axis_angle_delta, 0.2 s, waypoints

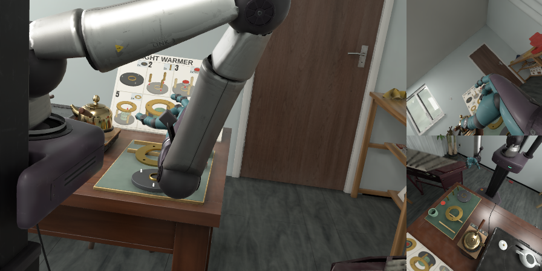R 391 -125 1028, 60 79 8, 71 -58 40, 56, tips 15 -2 124, 15 95 125, 6 44 74, -10 40 66, -22 39 60. Camera -585 -377 1271, 95 14 -28, 18 -98 11

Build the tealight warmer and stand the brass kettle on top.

position: 0.6 -0.4 0.0; rotation: -0.91 0.39 -0.15 6.7; gripper: 3.9; thumb: 0.0 1.3 0.0; index: 0.0 -1.4 0.0; middle: 0.0 0.0 0.0; ring: 0.0 0.0 0.0; little: 0.0 0.0 0.0
